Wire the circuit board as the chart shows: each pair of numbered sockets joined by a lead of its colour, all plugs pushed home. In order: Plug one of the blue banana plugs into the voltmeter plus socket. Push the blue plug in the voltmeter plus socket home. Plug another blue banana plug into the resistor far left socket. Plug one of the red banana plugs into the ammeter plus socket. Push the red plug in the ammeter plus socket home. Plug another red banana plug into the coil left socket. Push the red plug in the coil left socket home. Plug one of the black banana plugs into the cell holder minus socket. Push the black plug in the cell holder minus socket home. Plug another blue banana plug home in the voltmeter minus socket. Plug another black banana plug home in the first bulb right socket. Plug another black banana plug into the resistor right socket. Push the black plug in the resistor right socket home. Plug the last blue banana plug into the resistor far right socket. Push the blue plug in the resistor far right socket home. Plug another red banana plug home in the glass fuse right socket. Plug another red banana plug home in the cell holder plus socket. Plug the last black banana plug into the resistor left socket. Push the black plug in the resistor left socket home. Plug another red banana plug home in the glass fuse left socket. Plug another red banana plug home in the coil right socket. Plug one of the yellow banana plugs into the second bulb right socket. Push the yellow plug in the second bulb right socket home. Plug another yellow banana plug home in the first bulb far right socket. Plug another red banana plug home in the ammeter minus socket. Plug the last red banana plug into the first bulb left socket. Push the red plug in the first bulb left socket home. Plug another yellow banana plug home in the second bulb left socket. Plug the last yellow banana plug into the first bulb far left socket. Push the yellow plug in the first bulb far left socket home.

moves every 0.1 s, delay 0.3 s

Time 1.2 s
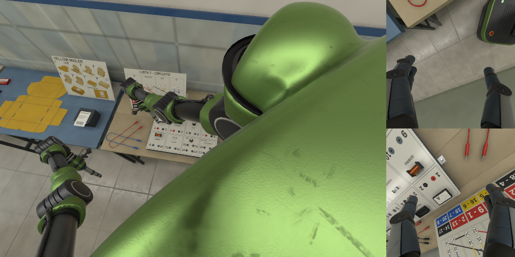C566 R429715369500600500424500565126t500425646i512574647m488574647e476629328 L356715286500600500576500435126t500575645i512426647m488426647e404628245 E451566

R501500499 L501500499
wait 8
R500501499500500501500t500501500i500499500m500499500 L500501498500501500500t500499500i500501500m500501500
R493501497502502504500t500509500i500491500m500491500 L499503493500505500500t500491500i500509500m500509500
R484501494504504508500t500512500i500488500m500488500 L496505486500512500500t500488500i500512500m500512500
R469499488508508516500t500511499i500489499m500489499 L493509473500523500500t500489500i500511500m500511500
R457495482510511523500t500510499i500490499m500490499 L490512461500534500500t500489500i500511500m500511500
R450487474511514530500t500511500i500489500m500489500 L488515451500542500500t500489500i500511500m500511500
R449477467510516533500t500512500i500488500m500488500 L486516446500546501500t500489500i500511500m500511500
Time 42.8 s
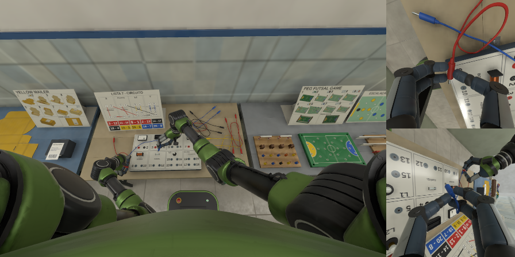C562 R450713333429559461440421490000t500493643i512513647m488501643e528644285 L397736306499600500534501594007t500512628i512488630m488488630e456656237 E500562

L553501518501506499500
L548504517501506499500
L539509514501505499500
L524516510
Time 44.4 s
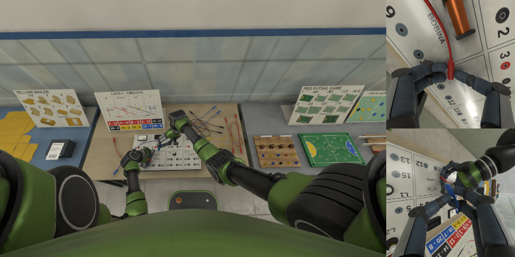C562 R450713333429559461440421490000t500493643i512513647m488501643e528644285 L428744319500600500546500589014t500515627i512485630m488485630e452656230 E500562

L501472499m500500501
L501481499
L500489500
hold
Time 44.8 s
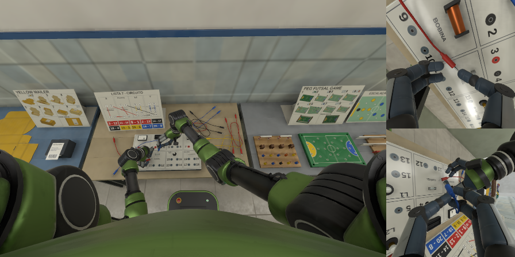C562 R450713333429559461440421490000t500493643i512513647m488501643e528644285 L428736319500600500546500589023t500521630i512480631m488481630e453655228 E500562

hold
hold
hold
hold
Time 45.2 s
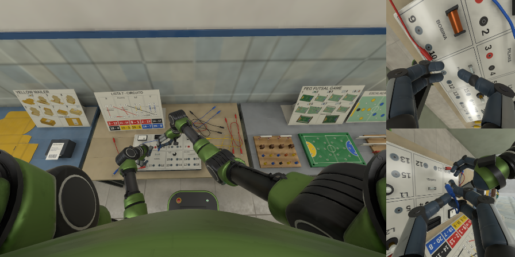C562 R450713333429559461440421490000t500493643i512513647m488501643e528644285 L428731318500600500546500589023t500521630i512481631m488481631e454655226 E500562

hold
hold
hold
hold
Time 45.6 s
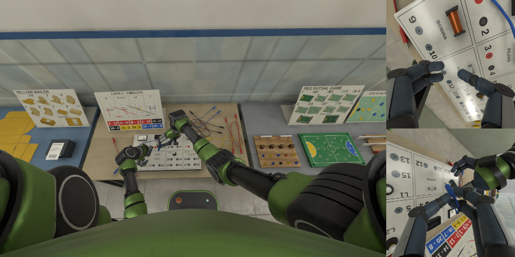C562 R450713333429559461440421490000t500493643i512513647m488501643e528644285 L428731319500600500546500589023t500521630i512481631m488481631e453655226 E500562

L494500501501503504500t500498500m500501500
L487499503503507508500t500497499i500502499m500502499
L474496507505514516500t500497500i500503500m500504500
L464493510507521523500t500498499i500502499m500502499
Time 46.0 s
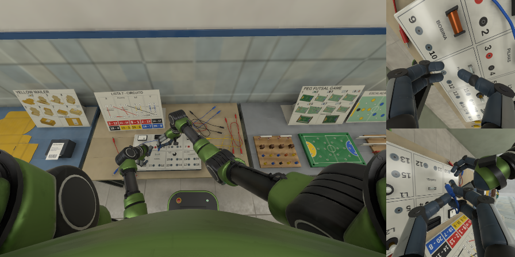C562 R450713333429559461440421490000t500493643i512513647m488501643e528644285 L428731319500600500546500589023t500521630i512481631m488481631e453655226 E500562

L456489513508527529500t500496498i500504499m500503499
L453486515508530533500t500499500i500501500m500501500
L453482517507532534500t500497499i500502499m500502499
L456480519506532535500t500501502i500500501m500500501
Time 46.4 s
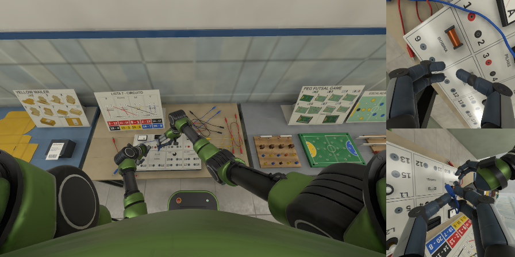C562 R450713333429559461440421490000t500493643i512513647m488501643e528644285 L420730321486599505557504582017t500518629i512483631m488484630e454655227 E500562

L459478520505533534500t500501501
L463477520504533534500
L468475519502534534500
L473475519501534534500
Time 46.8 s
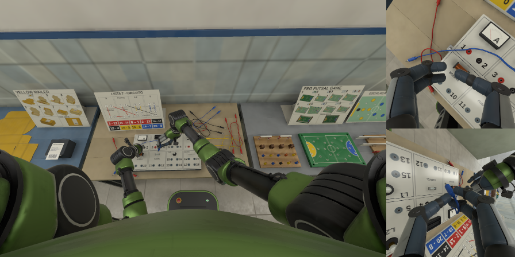C562 R450713333429559461440421490000t500493643i512513647m488501643e528644285 L404724326456587523577523559013t500515629i512485630m488485630e454655228 E500562

L478476519500534534500
L482478518499534534500
L487480517497535533500
L491482516496535533500
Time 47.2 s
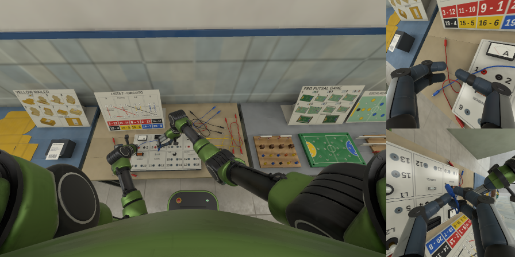C562 R450713333429559461440421490000t500493643i512513647m488501643e528644285 L393716334440565546580552530015t500517629i512485631m488484631e455655229 E500562

L495485514494535532500
L498489513493535532500
L501493510492535531500
L503497508491535531500
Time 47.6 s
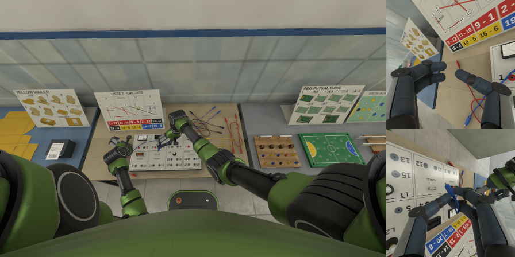C562 R450713333429559461440421490000t500493643i512513647m488501643e528644285 L387708340442544568561579500015t500517629i512485631m488484631e455655230 E500562

L505501505490535530500
L507505502489535530500
L508509499488536530500
L508513496487536529500
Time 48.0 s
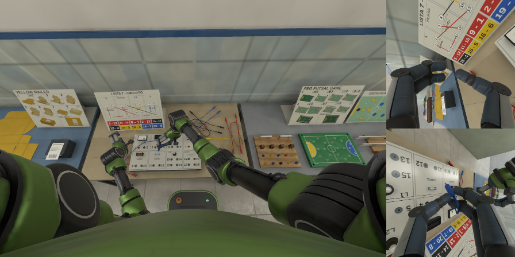C562 R450713333429559461440421490000t500493643i512513647m488501643e528644285 L387705344459533585524594475015t500517629i512485631m488484631e455656232 E500562

L508518492485535528500
L506521488484535528500
L505524485483535528500
L503527481482535527500
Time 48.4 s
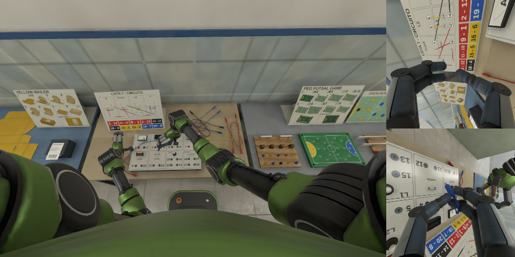C562 R450713333429559461440421490000t500493643i512513647m488501643e528644285 L390707345484535592480590462015t500517629i512485631m488484631e455656233 E500562

L501529478481535527500
L498531474480535526500
L495532471480535525500
L492532468479535525500
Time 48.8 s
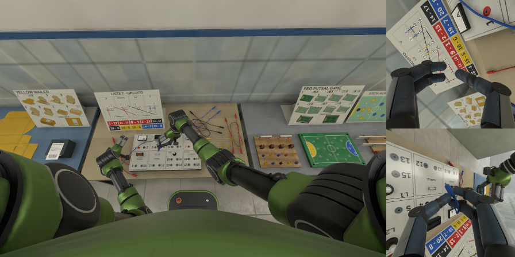C562 R450713333429559461440421490000t500493643i512513647m488501643e528644285 L392714341507550586439570464015t500517629i512485631m488484631e454656235 E500562

L488532465478534525500
L485531463476534524500
L481530461475534524500
L478528460475534523500
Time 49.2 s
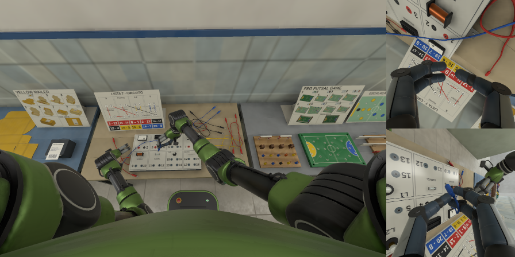C562 R450713333429559461440421490000t500493643i512513647m488501643e528644285 L391725332520572567411542481015t500517629i512485631m488484631e453657237 E500562

L474525459474533522500
L473522460474532521500
L474517464477528519500
L478513470481523515500
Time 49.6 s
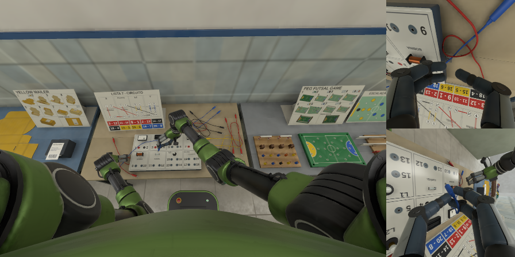C562 R450713333429559461440421490000t500493643i512513647m488501643e528644285 L386735319518591536402515510015t500517629i512485631m488484631e452657239 E500562

L485508480487515510500
L492504489
L497502495497504503500
hold
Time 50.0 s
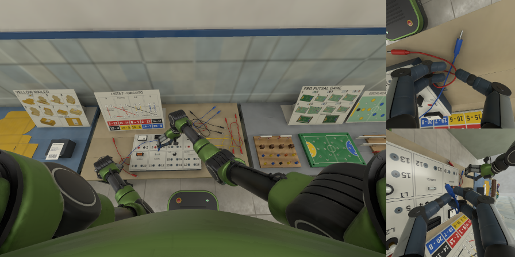C562 R450713333429559461440421490000t500493643i512513647m488501643e528644285 L377742307505600507408502540015t500517629i512485631m488484631e451657241 E500562

hold
L501501499500500500500
hold
hold
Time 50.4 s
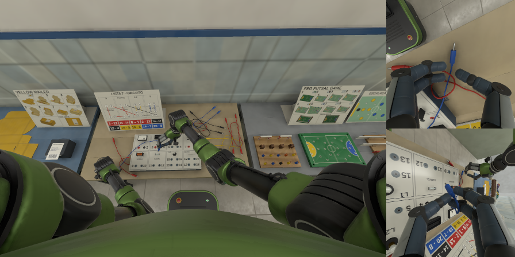C562 R450713333429559461440421490000t500493643i512513647m488501643e528644285 L375743304500600500412500547015t500517629i512485631m488484631e450657241 E500562

L499504497
L497509496
L495517493
L494522493
L495525494
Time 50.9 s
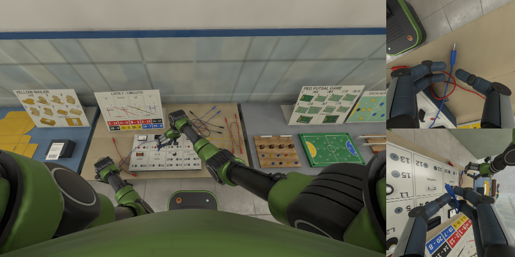C562 R450713333429559461440421490000t500493643i512513647m488501643e528644285 L375743303500600500412500547015t500517629i512485631m488484631e450657241 E500562

L497524496500499500500t500496500i500505500m500504500
L499520497t500495500m500505500
L500515498t500495500i500506500m500505500
L500510498t500501500i500501499m500501499
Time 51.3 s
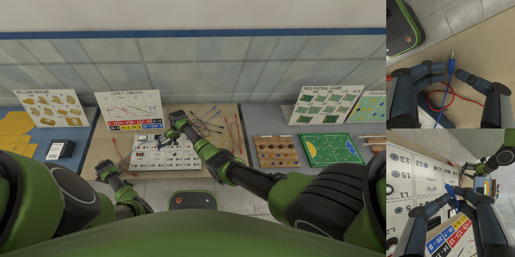C562 R450713333429559461440421490000t500493643i512513647m488501643e528644285 L373750302500600500412500547015t500516629i512485631m488485631e448657243 E500562

Lt500500499i500503498m500502498
L502508498t500497499i500504498m500504498
L501504498t500495498i500505498m500505498
L501498500t500495499i500505499
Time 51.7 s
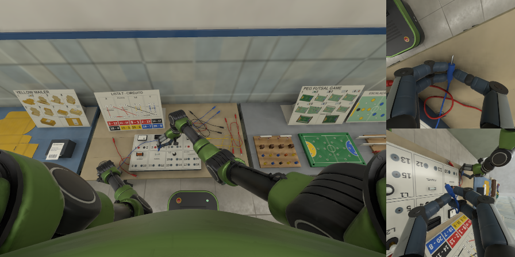C562 R450713333429559461440421490000t500493643i512513647m488501643e527644286 L371753302500600501411499546008t500513628i512488630m488488630e446657245 E500562

L499492503
L494487512500498500500t500496499
L489484523500496500500
L485485534500494500500
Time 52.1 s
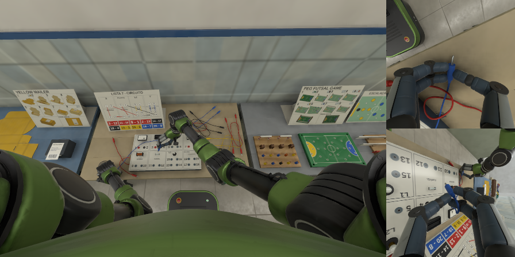C562 R450713333429559461440421490000t500493643i512513647m488501643e528644285 L372753302500600500411500546007t500512628i512489630m488488630e446657245 E500562

L483486542500493500500
L483486547500491500500
L487485549500490500500
L492482549500490500500
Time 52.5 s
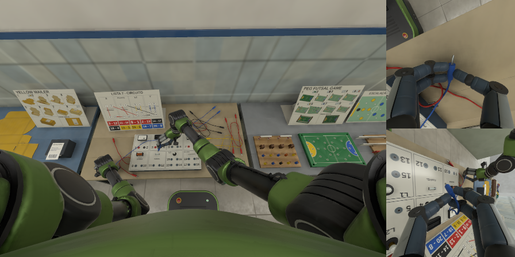C562 R450713333429559461440421490000t500493643i512513647m488501643e528644285 L368748309500600500409500542007t500512628i512489631m488488630e443657248 E500562

L497478547500490500500
L505472542500490500500
L511467536500490500500
L516465530500491500500
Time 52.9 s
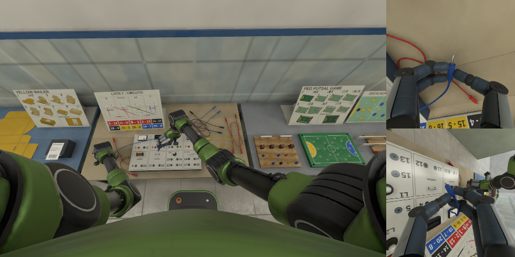C562 R450713333429559461439421490000t500493643i512513647m488501643e528644285 L364743325500600500405500532007t500512628i512489631m488488630e434656258 E500562

L518466525500492500500
L516473519500493500500
L511480513
L506489507
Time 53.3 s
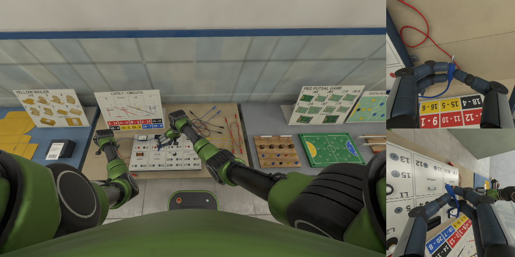C562 R450713333429559461440421490000t500493643i512513647m488501643e528644285 L367733337500600500402500522007t500512628i512489631m488488630e432655264 E500562

hold
L502499500
hold
hold
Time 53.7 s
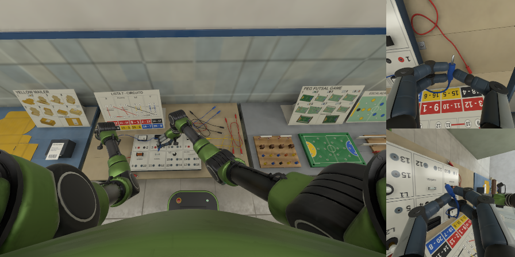C562 R450713333429559461440421490000t500493643i512513647m488501643e528644285 L371726341500600500401500517007t500512628i512489631m488488630e432654266 E500562

R509502501503497499500 L509499498504497501500
R519504504507493497500 L520498496509493502500
R536506509514487494500 L539497493516488503500
R552508512520482491500 L555495491522484504500
R565511515525477489500 L569494488527482503500
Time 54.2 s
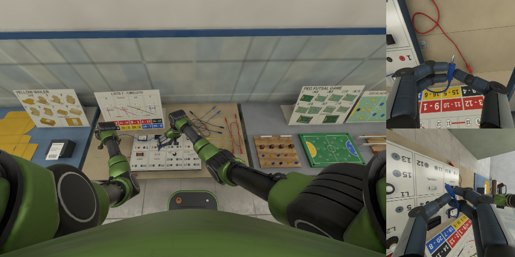C562 R452713333430560461439422488000t500493643i512513647m488501643e528645285 L372726341500600501401499515007t500512628i512489631m488488630e433654266 E500562

R571512516528475488500t500511495i500485494m500497499 L577492487530483502500
R571515517528475487500t500514493i500483493m500495498 L580492487531485500500
R566517515527476488500t500516491i500480491m500493496 L581493487531488499500
R553519512522481490500t500519490i500478490m500491496 L580493488531492497500
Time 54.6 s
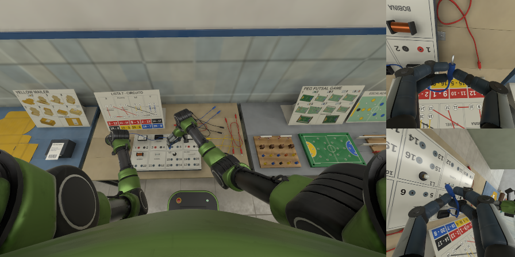C562 R468716338444574463438433459000t500493643i512513647m488501643e533648281 L389724340493597525400494497007t500512628i512489631m488488630e443657251 E500562

R538520508516486493500t500521488i500476489m500489495 L579494488530496495500
R521517504509492496500t500523486i500474487m500488493 L578494488530500493500
R510512502t500520488i500475488m500490494 L576495488529503491500
R503507500t500515492i500479491m500494497 L574495489529506489500t500495498i500505497m500504499
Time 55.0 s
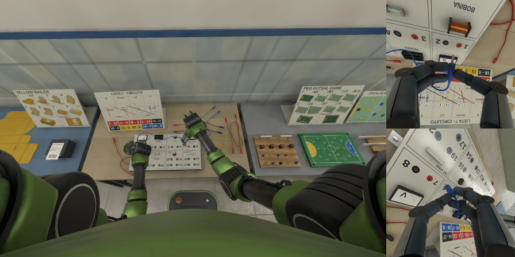C562 R488722343462589474445456429000t500494643i512513647m488500642e541653271 L415721337488583555402498482007t500512628i512489631m488488630e447656229 E500562

Rt500509496i500484494m500499500 L571495490527508488500
Rt500508496i500485494m500500501 L562496491524508488500
L551498493519508490500
Rt500509496m500498499 L534499495513506493500
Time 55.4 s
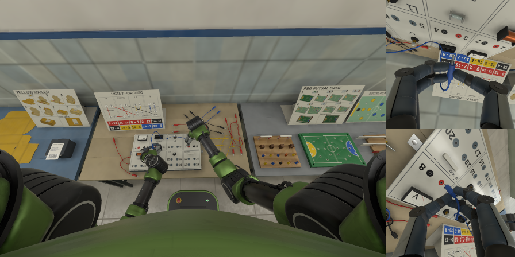C562 R492725344466591477448461424000t500494643i512514648m488499642e543654269 L440719334496562579402512486007t500512629i512489630m488488630e437652217 E500562

L520500497507504495500
hold
L504501499501501499500
hold
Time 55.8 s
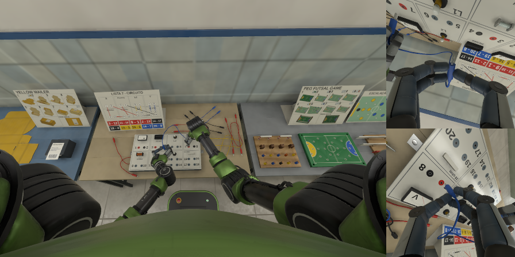C562 R492726344466591477448461424000t500494643i512514648m488501643e543654269 L456717333507544589403523497007t500512629i512489630m488488631e427651218 E500562

hold
hold
hold
R500501500
